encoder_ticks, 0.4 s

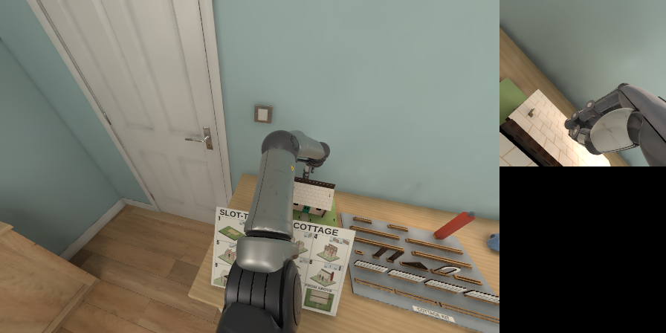R joints -21 113 72 67 -113 40 131, -32 -714 161, 1 20 -98, -2 -98 -20, 0, tips 12 38 102, 21 41 105, 4 43 106, -8 35 50. Torso joints 830. Base. Head -75 40. Camera 72 -85 713, 20 -74 -64, -96 -27 0
1812,3335,2866,2812,764,2505,3539,0,12,38,102,21,41,105,4,43,106,-8,35,50,830,0,0,2048,1200,2503

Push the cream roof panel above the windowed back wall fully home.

1889,3257,2663,2744,877,2608,3474,0,12,37,102,20,40,106,4,41,105,-8,35,50,830,0,0,2048,1201,2503
